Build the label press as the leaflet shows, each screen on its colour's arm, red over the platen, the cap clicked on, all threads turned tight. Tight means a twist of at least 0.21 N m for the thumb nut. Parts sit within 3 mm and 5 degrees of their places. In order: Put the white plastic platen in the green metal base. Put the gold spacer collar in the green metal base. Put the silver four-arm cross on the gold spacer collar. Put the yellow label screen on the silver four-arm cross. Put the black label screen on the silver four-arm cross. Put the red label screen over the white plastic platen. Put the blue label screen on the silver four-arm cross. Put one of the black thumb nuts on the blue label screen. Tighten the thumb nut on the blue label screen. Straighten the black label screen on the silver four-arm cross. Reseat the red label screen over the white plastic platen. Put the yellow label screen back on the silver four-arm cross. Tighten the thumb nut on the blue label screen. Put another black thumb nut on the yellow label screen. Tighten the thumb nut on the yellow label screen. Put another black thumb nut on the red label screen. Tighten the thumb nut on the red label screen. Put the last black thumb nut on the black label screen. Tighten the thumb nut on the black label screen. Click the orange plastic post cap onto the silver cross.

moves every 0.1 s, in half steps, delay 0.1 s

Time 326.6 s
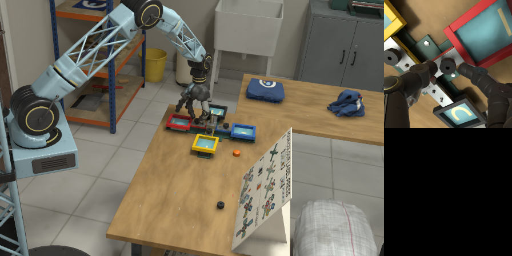C532 R522764705503600497428504570033t500471676i530610668m500527678r470610668e464622636

R499504498501400502500i500510492r500510492
R500504497500408500500
R500502500500442500500r500502498
Rr500503497
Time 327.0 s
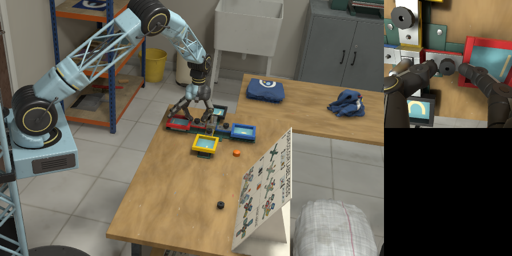C532 R522765704504600500400504505033t500471676i530623658m500527678r470622659e471624628

hold
hold
R502502499500462500500t500502500m500499500r500503497
R502504499500424500500t500505500m500496500
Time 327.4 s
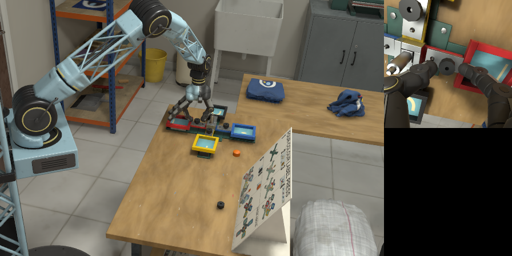C532 R522765705504600500400504496033t500471676i530624657m500527678r470622660e472624627

R502504496500424500500t500505500r500503497
Rt500505500m500496500
R498500501500494500500t500501500m500499500
R498502501500508500500t500506498i500498501m500492498r500502498
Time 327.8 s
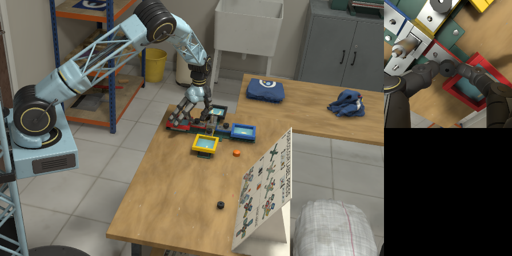C532 R522765704504600502411504454025t500475676i530624657m500523678r470621660e476627621

R500502500501518502500t500514494i500493506m500480492r500499501
R500500500500528500500t500522491i500492506m500470486r500495504
R498500501500548500500t500520492i500492506m500472487r500493505
R498498501500572500500t500521492i500492506m500472487r500492506
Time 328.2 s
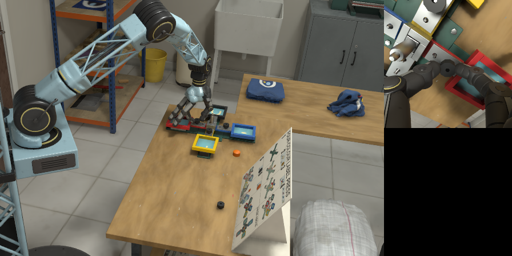C532 R522766704503600501407504465020t500477675i530619662m500520677r470619662e475627623

R498498501500592500500i500492505r500492506
R498498501500598500500t500520492i500492505r500492505
R498498501500598500500i500492505m500472488r500495504
R500498500500598500500i500492505
